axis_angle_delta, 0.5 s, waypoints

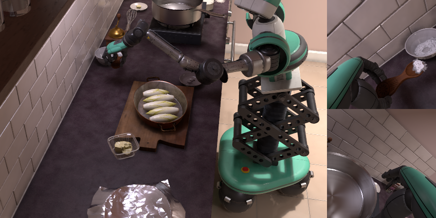R 458 -220 286, 35 -6 -94, 92 -16 35, 96, tips 15 -12 123, 21 106 124, 4 106 125, -13 107 122, -28 104 102. L 738 347 103, 7 -3 -100, -100 4 -7, 32, tips 15 -22 124, 24 -68 125, 6 -69 125, -10 -43 56, -22 -42 51. Camera 314 1981 1176, 10 -78 -62, -99 -15 3

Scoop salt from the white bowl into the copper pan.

right position: 0.0 0.0 0.0
left position: -6.9 7.8 0.2; rotation: 0.63 0.54 -0.55 2.9; gripper: 1.7; thumb: 0.2 -1.7 -0.4; index: -0.1 0.8 -0.2; middle: 0.0 0.8 -0.2; ring: 0.0 0.1 0.0; little: 0.1 0.0 0.0
